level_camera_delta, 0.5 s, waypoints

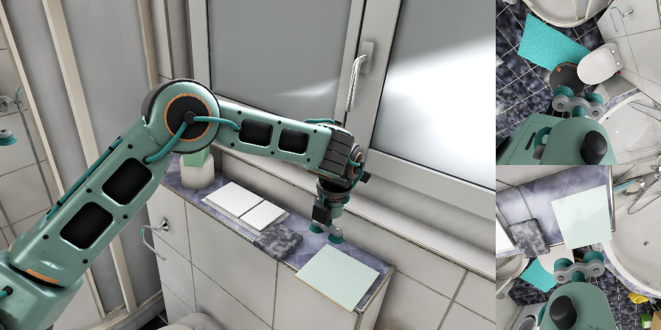R 175 517 562, 0 100 -1, 74 -1 -67, 40. L -519 336 633, 0 100 0, 100 0 4, 40. Camera 668, 0 52 85, 100 -1 0

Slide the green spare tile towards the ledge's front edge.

done
